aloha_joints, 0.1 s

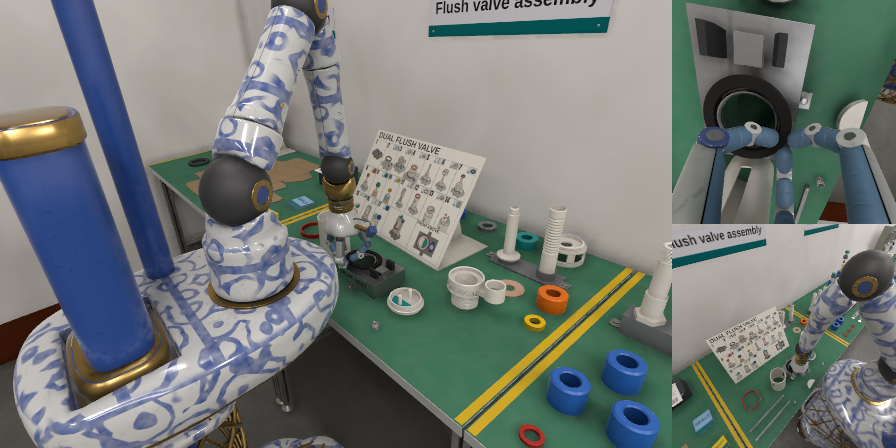R joints -24 36 0 135 -5 8 -130, 349 123 49, 1 -1 -100, -93 37 -1, 12, tips 0 -15 133, 11 7 132, -11 7 132. Torso joints 585. Base. Camera -153 -575 593, 51 74 -45, 80 -60 -8
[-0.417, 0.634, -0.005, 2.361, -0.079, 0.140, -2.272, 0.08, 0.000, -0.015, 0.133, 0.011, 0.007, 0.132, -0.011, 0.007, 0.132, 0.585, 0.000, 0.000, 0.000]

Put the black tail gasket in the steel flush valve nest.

[-0.403, 0.635, 0.008, 2.375, -0.079, 0.107, -2.276, 0.00, 0.000, -0.011, 0.130, 0.009, 0.003, 0.130, -0.011, 0.003, 0.131, 0.585, 0.000, 0.000, 0.000]
